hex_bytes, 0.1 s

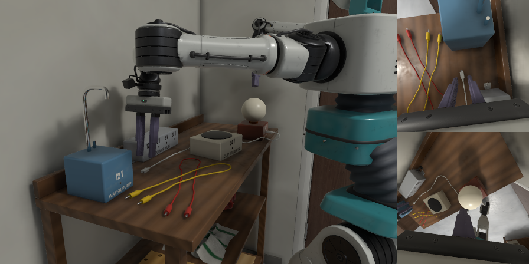R 238 83 1195, -12 91 -39, 92 25 31, 0. L -155 257 799, -7 98 -16, -92 0 38, 30. Base. Camera 314, 0 24 97, 100 0 0

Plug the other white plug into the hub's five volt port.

800800800800800800FF08117F186A800800800C41800800800
